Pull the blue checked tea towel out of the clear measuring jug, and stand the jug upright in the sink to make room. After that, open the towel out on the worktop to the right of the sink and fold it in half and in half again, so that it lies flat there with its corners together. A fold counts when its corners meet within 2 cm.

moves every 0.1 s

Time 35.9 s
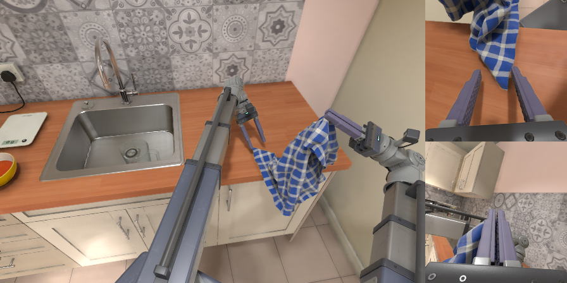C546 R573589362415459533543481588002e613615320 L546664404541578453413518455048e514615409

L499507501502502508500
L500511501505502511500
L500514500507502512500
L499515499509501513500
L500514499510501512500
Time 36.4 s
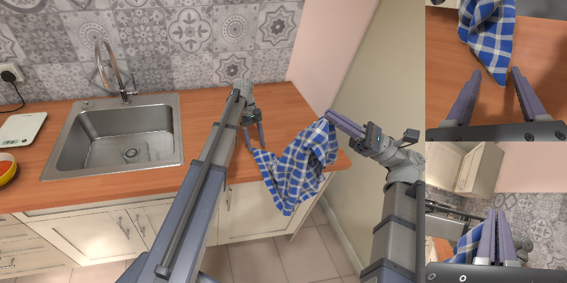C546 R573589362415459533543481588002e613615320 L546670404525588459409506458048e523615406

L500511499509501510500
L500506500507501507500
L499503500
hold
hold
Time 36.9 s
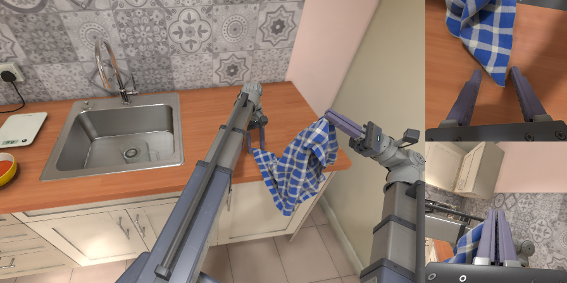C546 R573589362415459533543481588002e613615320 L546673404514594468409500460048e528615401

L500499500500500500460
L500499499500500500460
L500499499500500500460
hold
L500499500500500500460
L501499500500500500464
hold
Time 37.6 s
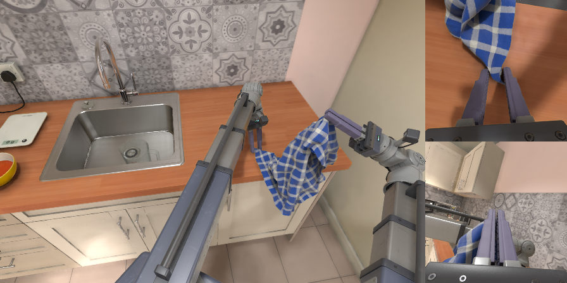C546 R573589362415459533543481588002e613615320 L546673404514594468409500460019e528615401

hold
hold
hold
hold
hold
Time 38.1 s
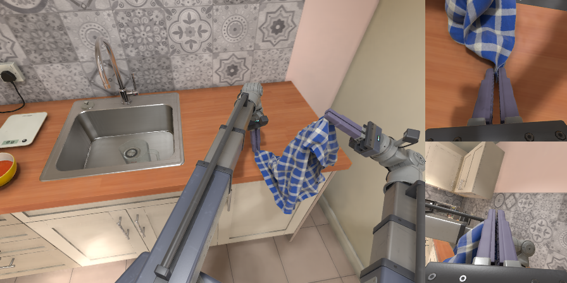C546 R573589362415459533543481588002e613615320 L546673404514594468409500460007e528615401

hold
hold
hold
hold
hold
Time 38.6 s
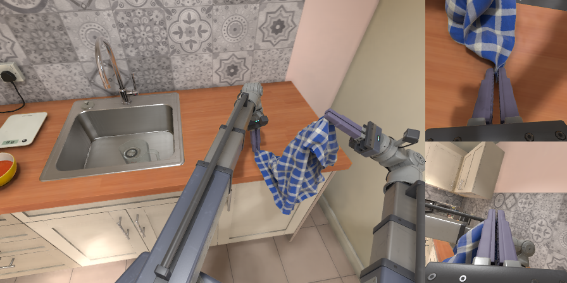C546 R573589362415459533543481588002e613615320 L546673404514594467409500460007e528615401

hold
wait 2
R501508504498500496500 L499496500499499496500
R503519510496500491500 L498493501497499491500
R505530517495500486500 L497489502496498486500
R506538522494500483500 L496486502496497483500
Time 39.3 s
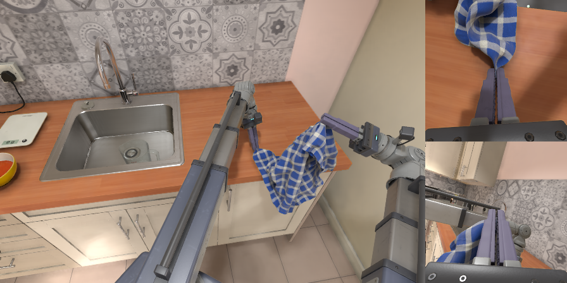C546 R574598367410473535541480589002e616615323 L545671405527589464410511457002e522615403

R506543529493500481500 L494484502496497482500
R506544534492500481500 L492482503496497483500
R507544539492500481500 L489481505497498483500
R507543542493500481500 L486481506498497484500
R507542544493500482500 L481480508499497484500
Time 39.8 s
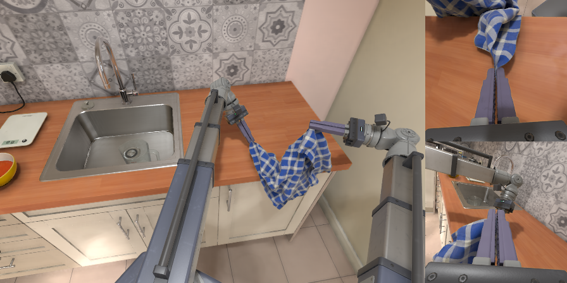C546 R577618384407505535534479592002e623615340 L540663407552577462418532453002e504615406

R506540544493500483500 L476480509500497485500
R504538547493500483500 L470479511501497485500
R502535549494501484500 L467479512502496485500
R499530550494501486500 L465480515503496486500
R497526551494502488500 L464482519503495488500
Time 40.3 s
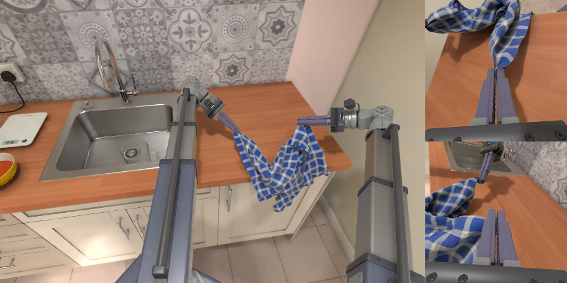C546 R579636408412534533528482594002e622615365 L525653413572562468432553449002e480615408

R494522553495502490500 L465485524504495490500
R492519553497503490500 L468488528505494492500
R490516555499504491500 L470491533505494494500
R488512555501505492500 L472493536505493496500
R485510554503506493500 L475496539505493497500
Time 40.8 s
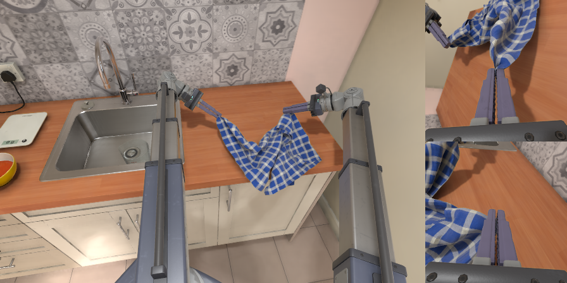C546 R574647439422551537531481593002e615615390 L507648431583553482446566447002e461615416

R482509553504508492500 L478499541505493499500
R476508550504509492500 L480501542505493501500
R470507547504509491500 L481502542505492502500
R463507540503509491500 L480503541504492503500
R457507532502508491500 L478503540503492503500
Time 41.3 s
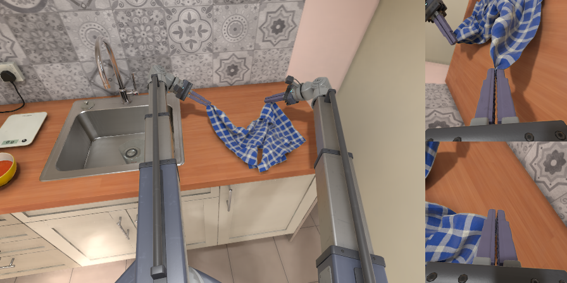C546 R558652463436559550540470586002e595615406 L497650452583556496451569446002e450615428

R452507523501507493500 L477503539502492503500
R447507516499507495500 L475504538501491503500
R446506508498506496500 L472504535500491503500
R444506503497505497500 L469505533499490504500
R444505499496504498500 L467505531497490504500
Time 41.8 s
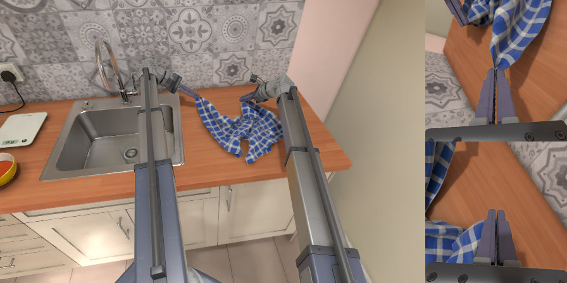C546 R531656469447566554547469583002e566615410 L482653471579561509456566438002e440615440

R443505497496503499500 L466506530495490504500
R443505496496504499500 L464506529494490504500
R445505496497504498500 L464506526493490503500
R455503496498503498500 L470504521494491502500
R467502497498502499500 L478502515495494502500
